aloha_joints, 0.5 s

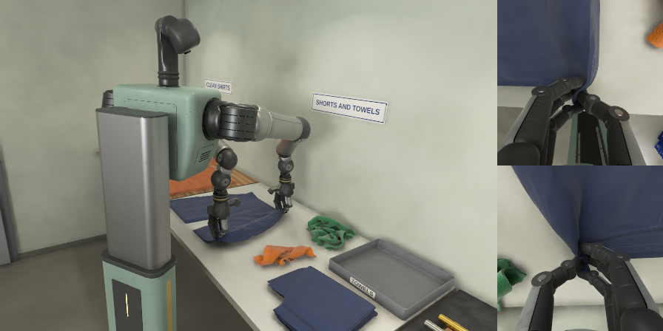R joints 82 20 -121 57 -57 8 73, 637 -236 43, 3 -3 -100, 51 86 -1, 1, tips 0 -3 141, 23 5 144, 0 16 147, -23 0 142. L joints 76 -16 -115 107 -74 -19 -88, 221 -104 74, 0 0 -100, -53 -85 0, 1, tips 0 4 142, 23 -4 144, 0 -14 147, -23 1 142. Torso joints 844. Base. Camera -782 -659 722, 87 39 -30, 42 -91 5
[1.319, -0.286, -2.003, 1.862, -1.299, -0.339, -1.540, 0.00, 0.000, 0.004, 0.142, 0.023, -0.004, 0.144, 0.000, -0.014, 0.147, -0.023, 0.001, 0.142, 1.436, 0.348, -2.110, 0.990, -1.002, 0.147, 1.271, 0.01, 0.000, -0.003, 0.141, 0.023, 0.005, 0.144, 0.000, 0.016, 0.147, -0.023, 0.000, 0.142, 0.844, 0.000, 0.000, 0.000]

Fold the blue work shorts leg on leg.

[1.490, -0.214, -1.961, 2.029, -1.247, -0.242, -1.476, 0.00, 0.000, -0.011, 0.133, 0.023, 0.004, 0.141, 0.000, 0.004, 0.140, -0.023, 0.002, 0.142, 1.475, 0.346, -2.105, 1.043, -1.042, 0.107, 1.312, 0.00, 0.000, 0.012, 0.132, 0.023, -0.001, 0.141, 0.000, -0.002, 0.141, -0.023, -0.002, 0.141, 0.843, 0.000, 0.000, 0.000]
